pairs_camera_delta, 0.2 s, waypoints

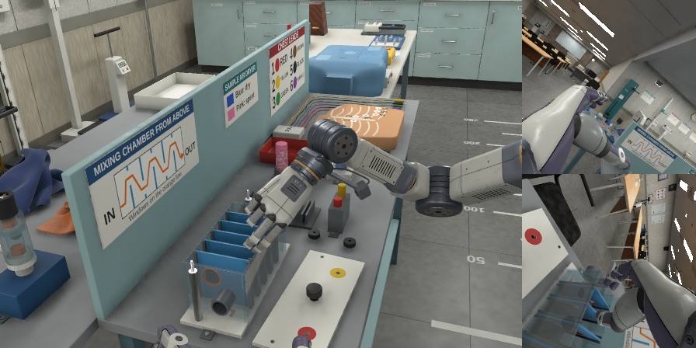R -3 115 911, -55 63 55, -36 41 -84, 44, tips 15 17 124, 24 77 125, 7 76 125, -10 40 65, -21 40 58. L -19 142 403, -25 -40 88, 94 14 32, 96, tips 15 12 123, 21 -106 124, 4 -106 125, -13 -107 122, -28 -104 102. Base. Camera 674, -4 -89 -45

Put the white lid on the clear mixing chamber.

R: position x=+54 y=+15 z=+8 rotation rx=+0.7 ry=+6.9 rz=+3.0 grip=-1 thumb thumb_x=+0 thumb_y=+0 thumb_z=+0 index index_x=+0 index_y=+0 index_z=+0 middle middle_x=+0 middle_y=+1 middle_z=+0 ring ring_x=+0 ring_y=+1 ring_z=+1 little little_x=+0 little_y=+0 little_z=+1 | L: position x=+0 y=+0 z=+0 | base forward=+0 left=+0 turn_left=+0.0
